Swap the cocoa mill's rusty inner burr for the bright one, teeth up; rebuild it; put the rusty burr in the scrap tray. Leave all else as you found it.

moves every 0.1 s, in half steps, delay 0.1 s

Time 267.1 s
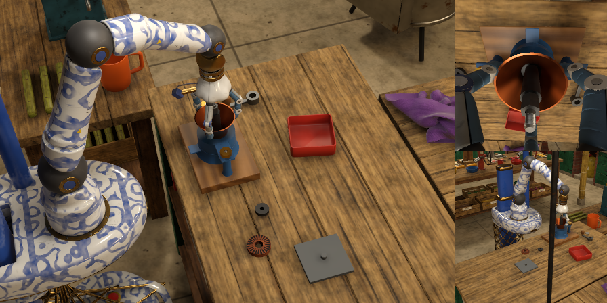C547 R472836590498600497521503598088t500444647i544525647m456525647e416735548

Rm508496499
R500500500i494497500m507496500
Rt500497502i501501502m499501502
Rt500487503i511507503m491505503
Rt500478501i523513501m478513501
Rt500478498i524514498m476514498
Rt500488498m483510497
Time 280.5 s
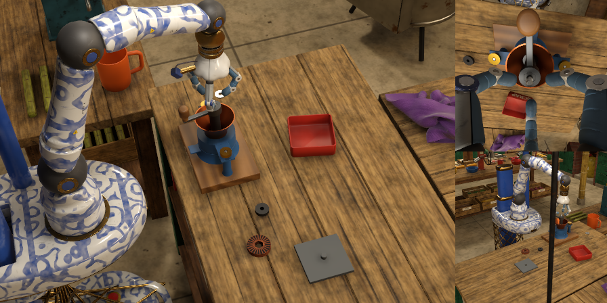C547 R472817592496600498511503599044t500470633i526515633m474515633e412733546

R501504564502498500500t500507496i491495495m510494495
R501532580t500501500i499500500m501500500
R501550588t500497502i505503502m495503502
R501562588501500498500
R501568586
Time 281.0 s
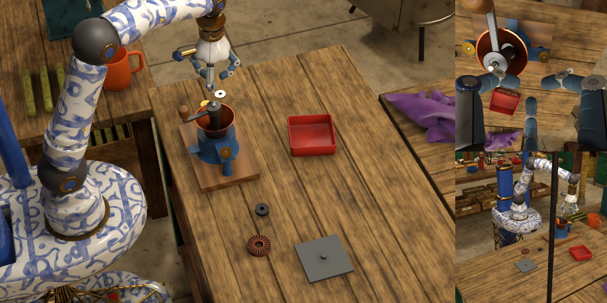C547 R473820609496600498511503599036t500473632i522513631m478513631e420738554

R499570581503500497500t500499500
R501574580503500497500
R500576576
R502578574503500497500
R501582570
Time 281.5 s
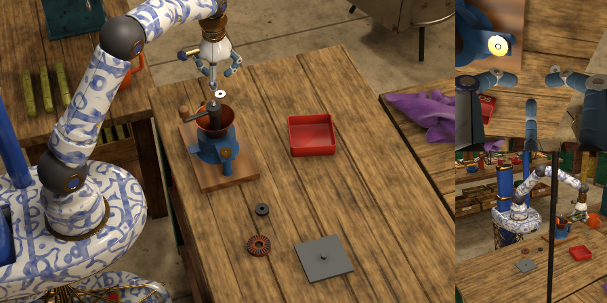C547 R473839630497600499511502599044t500470633i526515632m474515632e430749569

R500584566
R502582559503500497500
R501576547
R501558529
R501540514
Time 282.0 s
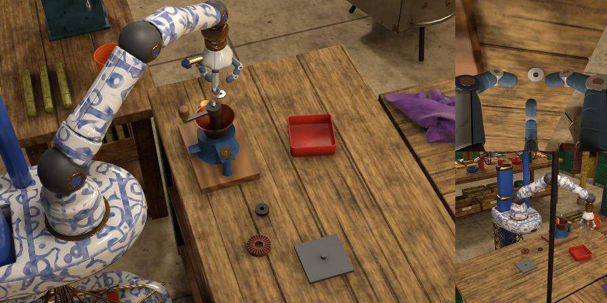C547 R473860646499600500511500599044t500470633i526515632m474515632e436764583

R501520506
hold
hold
hold
R500502498500498498500
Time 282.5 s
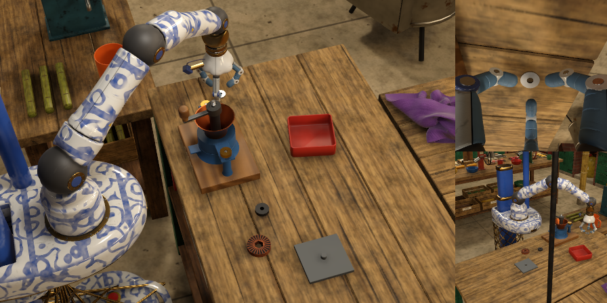C547 R473865649499600500511500599044t500470633i526515632m474515632e437768585

R501504496
R501506496
R501508498
R500510500
R498510500
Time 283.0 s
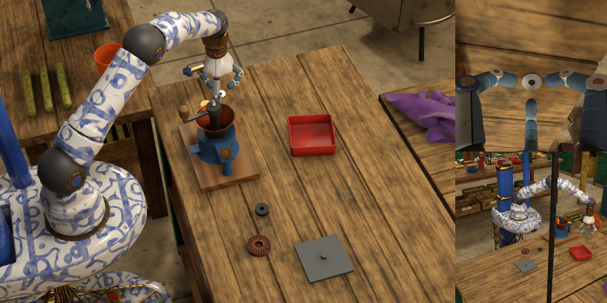C547 R474867648500600500510500600044t500470633i526515632m474515632e437768585

R500510500
R500510500
R500510500
R500510500
R500508500
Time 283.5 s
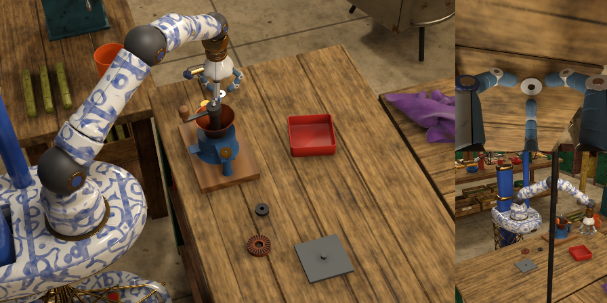C547 R474870648500600500510500600044t500470633i526515632m474515632e437769586

hold
R500500500
Ri500500501
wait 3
Ri500500501
R500500498t500506500i496498500m504498500
hold
Ri496497500m504498500
Rt500503500i496497500m504498500
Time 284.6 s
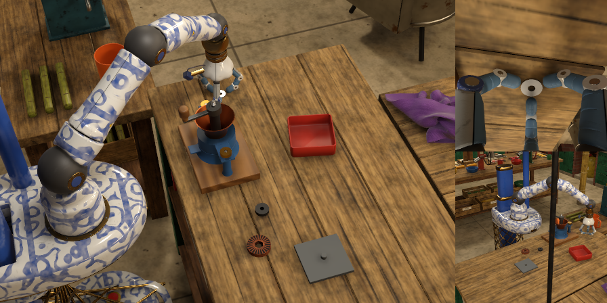C547 R473870648500600500510500600036t500475632i523513632m477514632e437769586

Ri496498500m504497500
Rt500502500i496498500
Rt500503500i496498500m504497500
Rt500503500i496498500m504498500
Rt500499500i500499500m500501500
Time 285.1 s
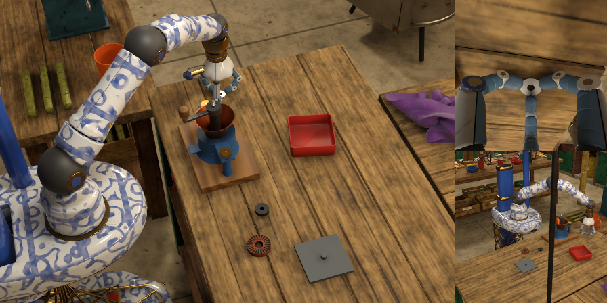C547 R473870648500600500510500600026t500479633i518510633m482510633e437769586

Rt500500499i497498498m503499498
Rt500502498i495498497m504497497
hold
Rt500503499i496498498m504497498
hold
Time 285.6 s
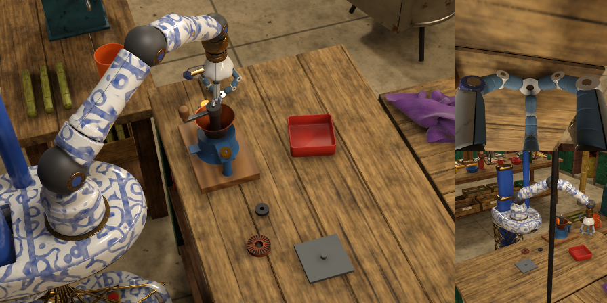C547 R473870648500600500510500600025t500478632i517510632m482510632e437769586

Ri496497498
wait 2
R500490500
R500478498
R500458485
R500440467
R498424449
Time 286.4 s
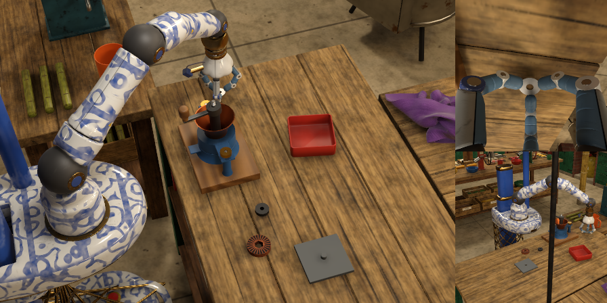C547 R474866647500600500510500600025t500478632i517510632m482510632e436766584

R499416438
R500414432
R499416428498502500500
R498418426
R498418424
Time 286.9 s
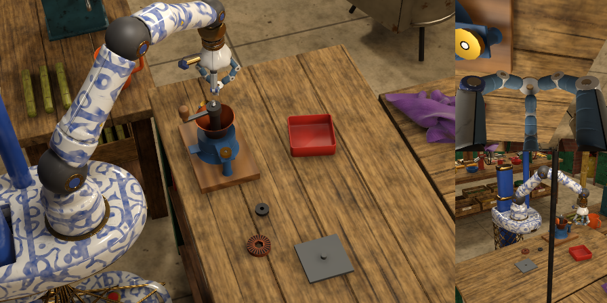C547 R473845631501600501510499599025t500478632i517510632m482510632e430749569

R499418422
R499420420
R499424420
R498428416
R500436416
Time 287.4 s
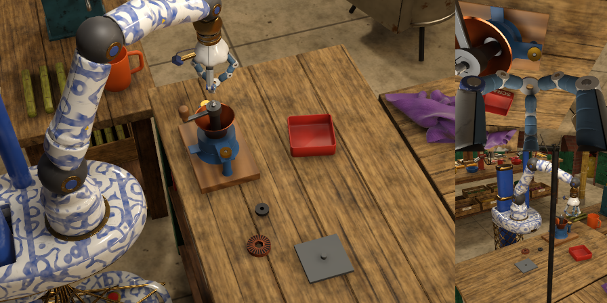C547 R472824611501600501511499599025t500478632i517510632m482510632e419737553

R500448418
R500476432
R500502449
R501520471
R500526485
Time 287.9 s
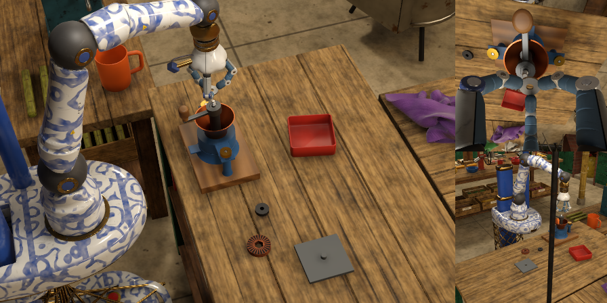C547 R472814592500600500511500599025t500478632i517510632m482510632e409732544

R501520496t500504498i497496497m503498498
hold
hold
hold
R500500502501500498500
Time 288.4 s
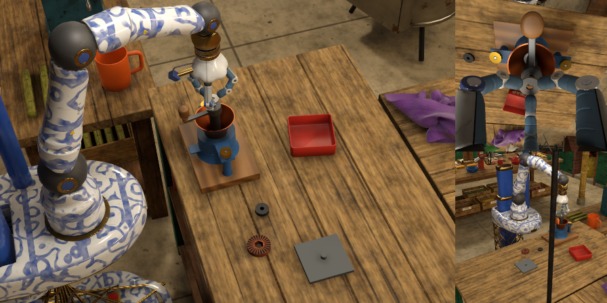C547 R472818590500600500511500599025t500478632i517509632m482510632e409732544

R501502506503500495500
R500504506
R499508502
R500510500
R500510500
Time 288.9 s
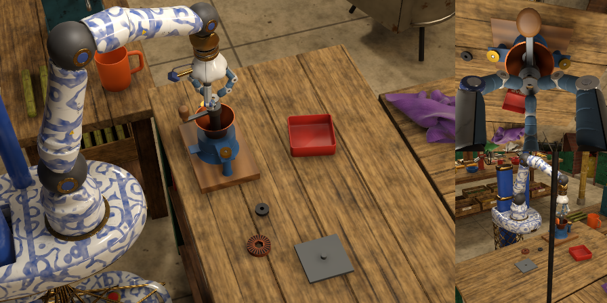C547 R472819591502600501511499599025t500478632i517509632m482510632e409732544

R500510500
R500510500
R500508500
R500508500
R500510500i496498498m503497498
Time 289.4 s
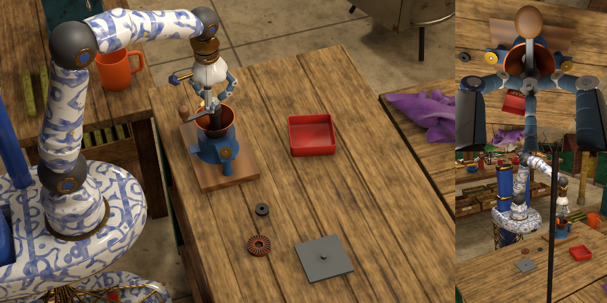C547 R472822591502600501511499599025t500478632i517509632m482510632e409732544

R500510500
R500506500
R500502500
hold
hold
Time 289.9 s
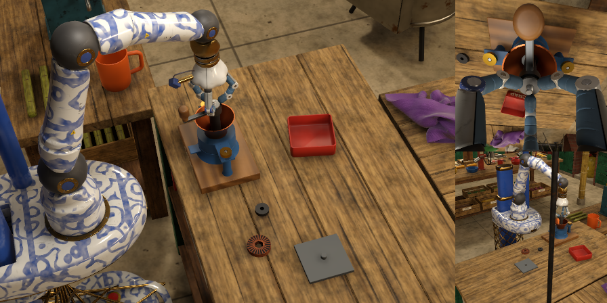C547 R472824591502600501511499599025t500478632i517509632m482509632e410732544

Rt500502499i498499499m502499499
Rt500500499i499500500m501500500
Rt500499500i501501500m499501500
Rt500498500i502501500m498501500
Rt500497500i503502500m497501500
Rt500493500i507504500m494504500
Rt500495500
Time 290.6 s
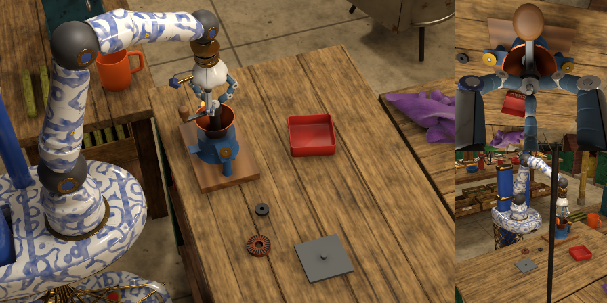C547 R472824591502600501511499599029t500476632i519510632m480510632e410732544

Ri505503500
Rm498502500
hold
R500488500
R500468500
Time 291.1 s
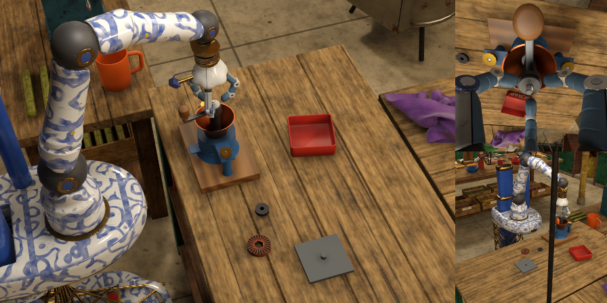C547 R472824591502600501511499599042t500471632i525514632m475514632e410732544

R500452500
R500448498
R500458498
R500478500
hold
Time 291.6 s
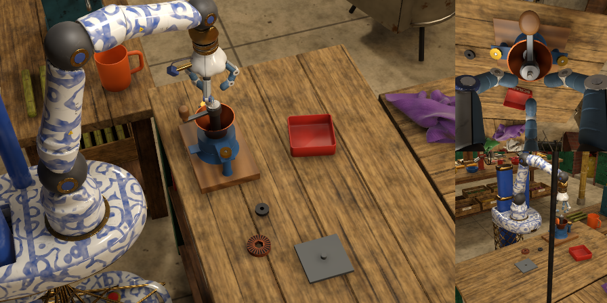C547 R472813591502600501511499599042t500471632i525514632m475515632e407731543

hold
hold
Rt500498502i502501502m498501502
Rt500487510i511507510m489507510
Rt500468516i528517516m472516516
Rt500455511i537522512m463521512
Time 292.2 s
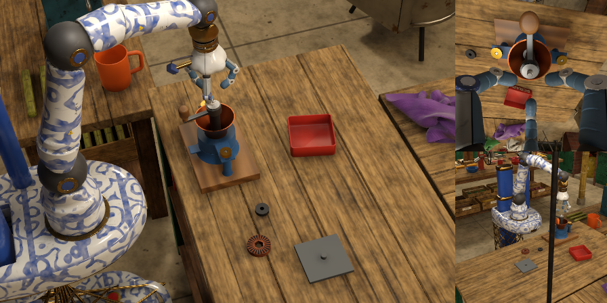C547 R472812591502600501511499599050t500467636i529516636m471517636e407731543

Ri532519504m468518504
Rt500479498i519511498m481511498
hold
hold
hold
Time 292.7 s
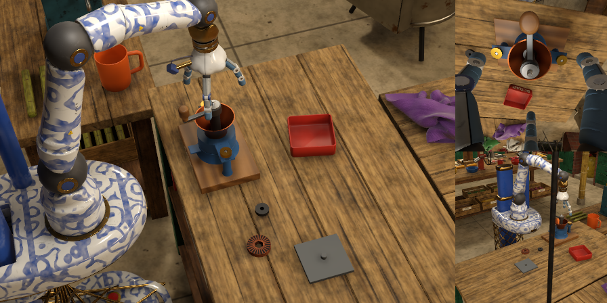C547 R472812591502600501511499599142t500419647i569540647m430540647e407731543

hold
R506500490500498500500t500502500i499499500m501500500
R511500479500494500500t500510500i494496500m506497500
R517506469500492500500t500512500i490494500m510494500
R519514462500490500500t500511500i490494500m510494500
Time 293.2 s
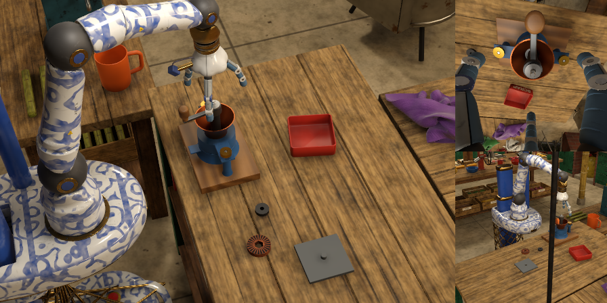C547 R473813589502600501509499600141t500422647i568539647m432539647e407731543

R521522460500488500500t500507500i490495500m509495500
R523524459500488500500t500505500i490495500m509495500
R522524464500486500500t500505500i490494500m509495500
R520524464498486500500t500506500i491494500m509495500
R519526462498484499500t500507500i490494500m509494500
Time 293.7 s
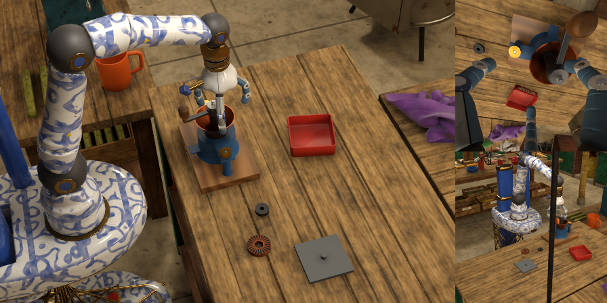C547 R479818579502600502498498600107t500436647i551530647m447530647e409732541

R521526462498482499500t500508500i490494500m510494500
R520528464500480500500t500508500i490494500m510494500
R520528464500478500500t500508500i490494500m510494500
R520528464498476500500t500508500i489494500m511494500
R520528464498476499500t500509500i489494500m511494500
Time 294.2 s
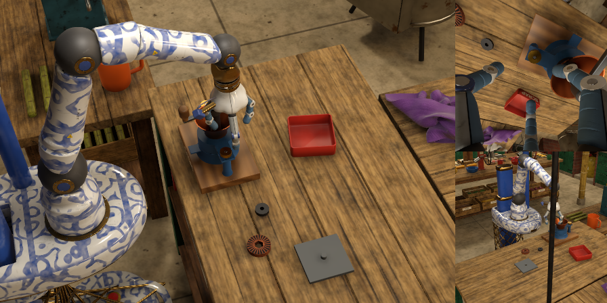C547 R484825569501600502480499598076t500448647i537521647m462522647e413733540

R520528464498476499500t500512500i495497500m506496500
R518528465500476500500t500512500i495497500m505497500
R518530465500476500500t500512500m504498500
R520530466498476500500t500502499i494497498m506497498
R518532467498476500500t500504498i492495497m509495497
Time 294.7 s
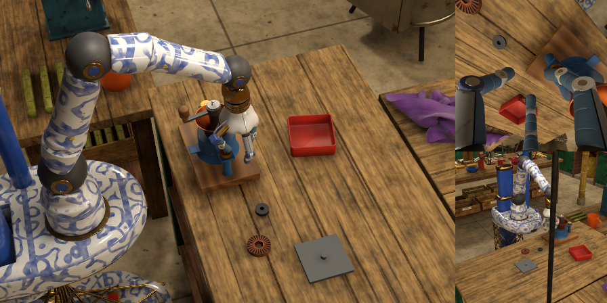C547 R489833560501600501459499591048t500465647i526515647m473516647e418735538

R518532467500478500500t500501500i501500500m501500500
R517532467500480498500t500505500i499499500m502499500
R519532468498480499500t500506499i497498499m503498499
R517534469498482500500t500502500i503502501m497502501
R519534468500484500500
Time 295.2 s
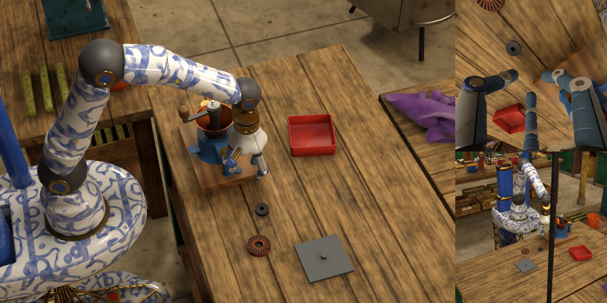C547 R494842551500600501441500581036t500471646i522512645m479512645e425737535

R515536469500486500500
R516536471500486498500
R514538474500488498500
R513540476498490500500
R510538483498490500500
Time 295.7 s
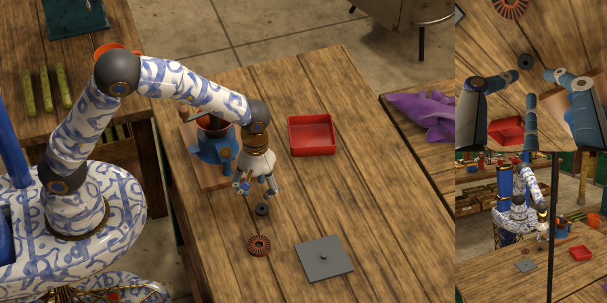C547 R498851543500600501431500572043t500471646i526515647m475515647e432741532

R506532490500492500500
R501518496
hold
R500500500
hold
R500502500
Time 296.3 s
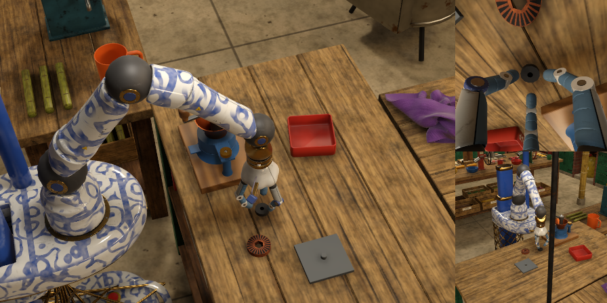C547 R499858541500600501427499568043t500471646i526515647m475515647e437744531

R502518500
R502536500
R502538500500498498500
R500528500t500502500i497499500m503498500
R500516500t500504500i496498500m504497500
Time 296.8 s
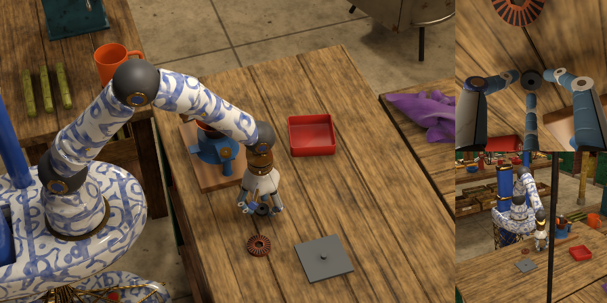C547 R500864541500600500427500568043t500471646i526515647m475515647e440747531

R500508500i496497500m505497500
Rt500504501i496497500m505497500
Rt500504501i496498500m503498500
Rt500501500i497499499m503498499
Rt500507496i490494495m510494495
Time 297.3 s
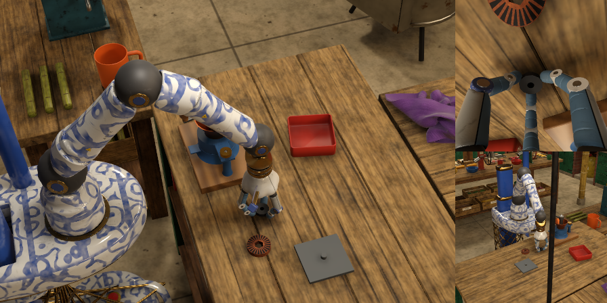C547 R500866541501600500427500568032t500476647i521512647m480512647e441747531

Rt500512494i484491492m517490491
R500492500t500513494i483490491m518490490
R500478500t500513494
R494456510500494500500i483490491m517490491
R487436522498488500500
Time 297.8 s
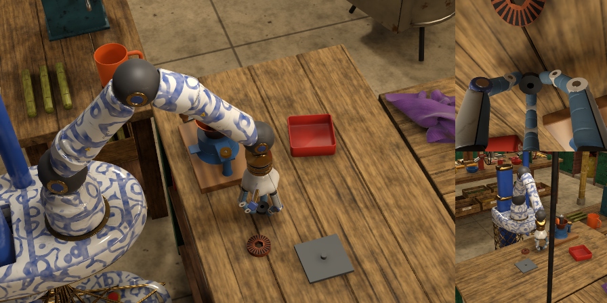C547 R500863541501600500426500568028t500477646i519511646m482511646e440747531

R478424536498482500500
R473418548500476502500
R468418555500468502500
R466422560500462502500
R464426563500458500500
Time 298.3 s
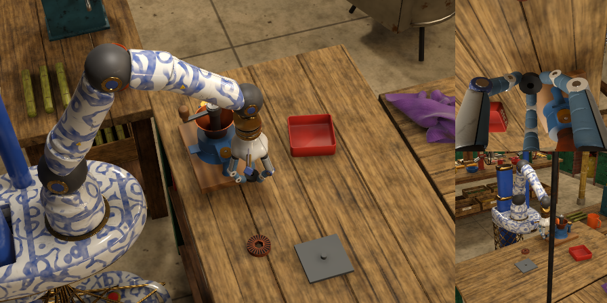C547 R493843552501600500413501550028t500477646i519511646m482511646e427738533

R465426564500454500500
R463428567500452502500
R461430567500454502500
R460434570500458502500
R460436570500462502500m516489491
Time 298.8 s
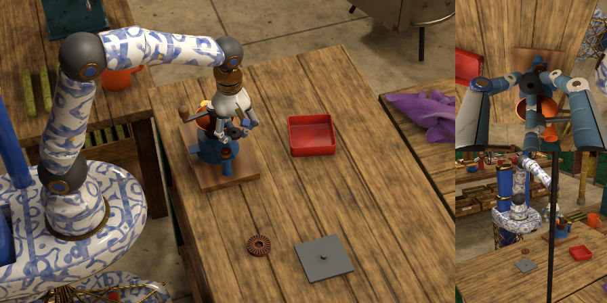C547 R483824570501600500401501510028t500477646i519511646m482511646e415733536

R458442572500466502500
R460450570500474500500
R466468560500482500500
R473488548500488502500
R484508529500492502500
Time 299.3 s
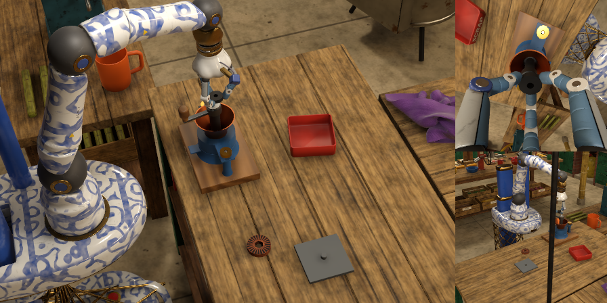C547 R474811587501600499401501485028t500477646i519511646m482510646e409732540

R493518512
R499514502502498500500
Ri484489491
R500500500
hold
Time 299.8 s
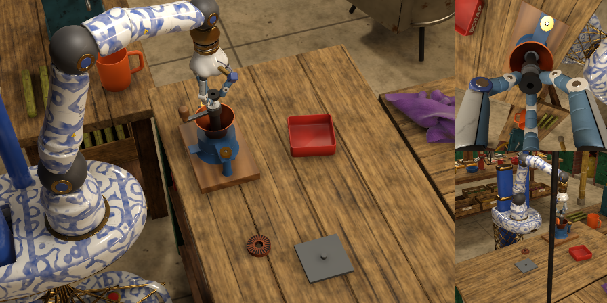C547 R472814590501600500402501482028t500477646i519511646m482510646e410732540

hold
R500502500500500502500
R502504500
R502506500
R500508500
R500510500
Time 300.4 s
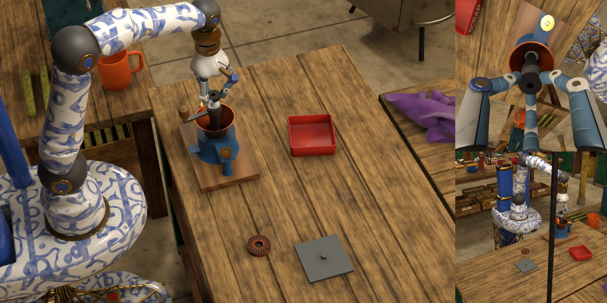C547 R472815590500600500402500482028t500476646i519511646m482510646e411732540

R500512500
R500512500
R500510500
R502496500t500514494m515489492
hold
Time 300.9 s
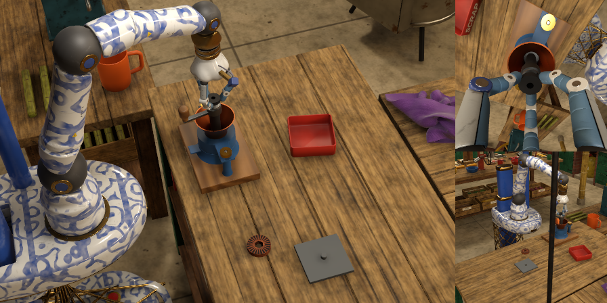C547 R472818590500600500402500482028t500476646i519511645m482510646e412732541

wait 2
R500498500
hold
R500500500
R500502500
R500504500
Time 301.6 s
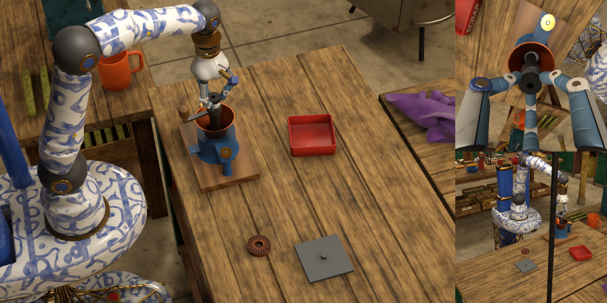C547 R472817590500600500402500482028t500476646i519511645m482510646e411732541

R502508500
R502508500
R500508500i485489492
R500508500
hold
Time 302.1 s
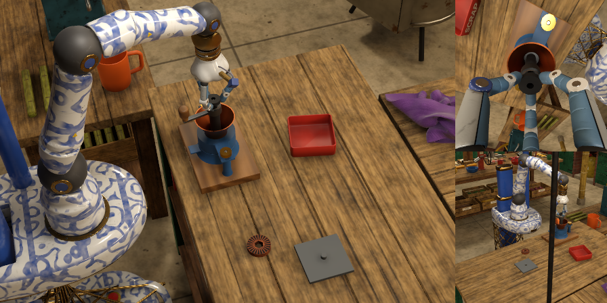C547 R472818590500600500402500482028t500477646i519511645m482510646e412733541

R500500500
R502500500
hold
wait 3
R502500500500550500500
R502500500500600500500
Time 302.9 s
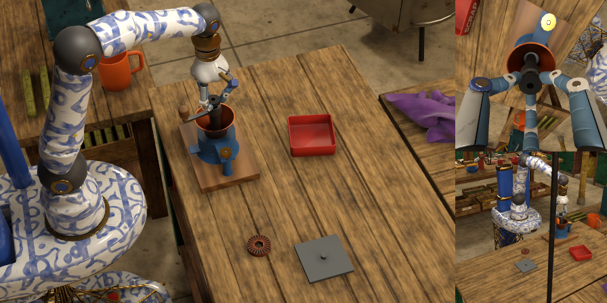C547 R472819590500600500401500486028t500477646i519511646m482511646e412733541

R502500500500622502500i485488492m516488491
R502500500500624502500
R502500500500624502500
R502500500500624502500
R502500500500624502500
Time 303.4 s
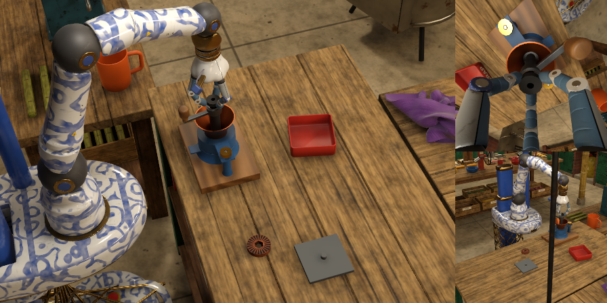C547 R472819591500600501442499581028t500477646i520510646m482511646e411732542

R501500498500622500500
R501500498500622500500i484489491m514487491
R501500498500622502500
R501500498500624502500
R501500498500624502500
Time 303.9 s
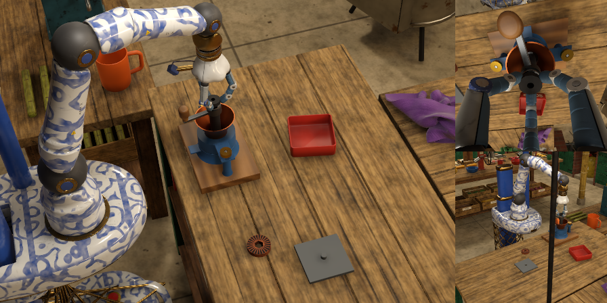C547 R473819590500600500548500588028t500477646i520510646m482511646e410732544

R500500498500622500500
R500500498500622500500
R500500498500622500500
R500500498502624500500
R500500498502624500500
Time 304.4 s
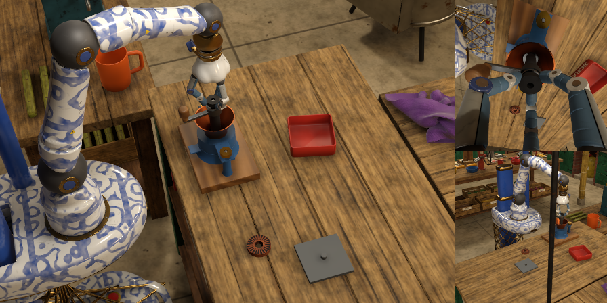C547 R473819590499600500600501495028t500476646i520510646m482510646e410732545

R500500500500622500500
R500500500500622502500
R498500500500622500500
R498500500500624500500
R500500500500624500500t500511496i488493494m511490494
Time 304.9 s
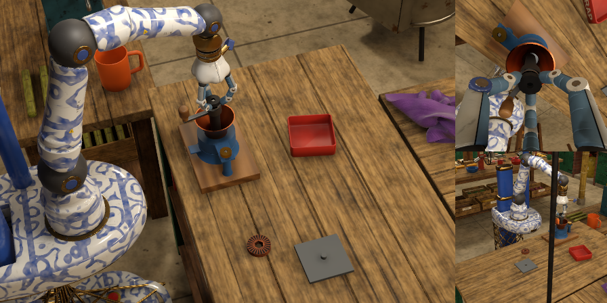C547 R472819590499600500539500408028t500476646i519510646m482510646e409732546

R500500502500622500500t500504499i496497499m504497499
R500500502500606500500t500499500i501500500m499500500
R500500502500524500500t500499500m499500500
R500500500500434500500t500498499i502500499m499500499
R500500500500386498500t500497500i502500500m499500500
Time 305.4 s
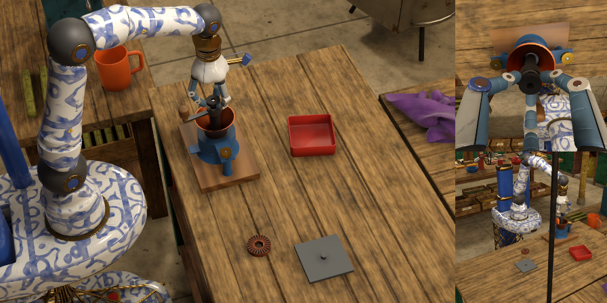C547 R472819590499600500476500403033t500474646i521512646m479511646e408732547

R500500500500378498500i502500500m499501500
R500500500500378500500m499501500
R502500500500376500500t500501500
R500500500500376500500
R500498500500378500500t500501500i501501500m498502500
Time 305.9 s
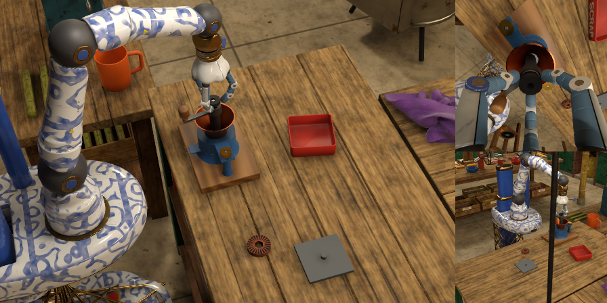C547 R472819590500600500577500436036t500473646i523512646m478512646e409732546

R500498500500378500500t500499500i501502500m497502500
R500500500500378498500
R500500500500378498500i501502500
R500500500500378500500t500499501
R500500500500378500500
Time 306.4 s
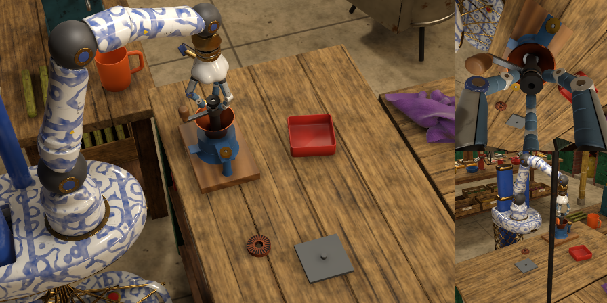C547 R472819590500600500592500540040t500472646i524514646m475514646e409732545

R500498500500376500500
R500498500500376500500
R502500500500378498500
R502500500500378498500
R500498500500378498500
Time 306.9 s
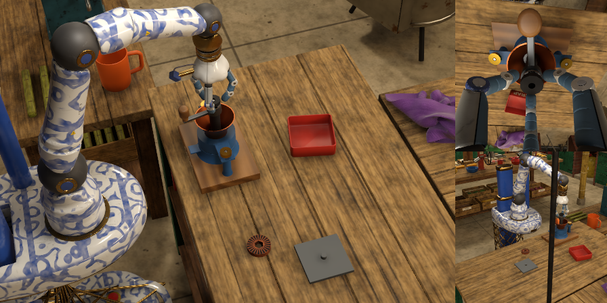C547 R473819590500600500503500600041t500471647i525514646m475514646e410732544

R500498500500378500500
R500500500500378500500t500503500i499499501m502499501
R500500500500376498500t500506500i497498501m504498501
R500500500500376498500i496498500m504498500
R500498500500378498500t500504500i495497500m505498500
